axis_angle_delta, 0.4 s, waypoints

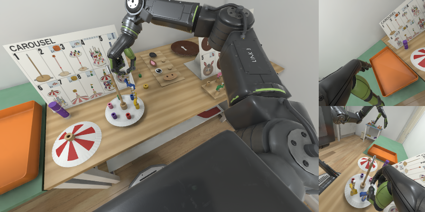R 466 -93 188, -33 3 -94, -2 100 4, 0, tips 18 35 106, 19 54 108, 7 45 63, -10 43 57, -22 41 51. L 331 483 300, -1 0 -100, -100 0 1, 96, tips 15 12 123, 21 -106 124, 4 -106 125, -13 -107 122, -28 -104 102. Base. Head -29 54. Camera 85 -33 486, 51 -28 -81, -48 -88 0

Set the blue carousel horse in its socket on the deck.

right position: 0.1 0.3 -0.4; rotation: 0.28 0.04 0.96 3.1; thumb: 0.1 0.5 -0.2; index: 0.1 -0.5 -0.2; middle: 0.0 0.0 0.1; ring: 0.0 0.0 0.1; little: 0.0 0.0 0.0
left position: 0.0 0.0 0.0
base: 0.0 0.0 0.0
head: 0.1 0.0
